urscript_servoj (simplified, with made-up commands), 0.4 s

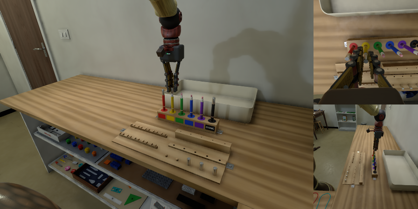R joints 2 50 16 58 0 56 9, 799 -22 162, 1 0 -100, -19 -98 0, 11. Torso joints 293. Base. Camera 100 -235 436, 83 35 -44, 36 -93 -7
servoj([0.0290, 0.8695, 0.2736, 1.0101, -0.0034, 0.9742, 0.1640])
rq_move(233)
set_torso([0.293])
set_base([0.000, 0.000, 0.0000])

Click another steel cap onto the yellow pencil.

servoj([0.0293, 0.8770, 0.2756, 1.0068, -0.0033, 0.9673, 0.1636])
rq_move(254)
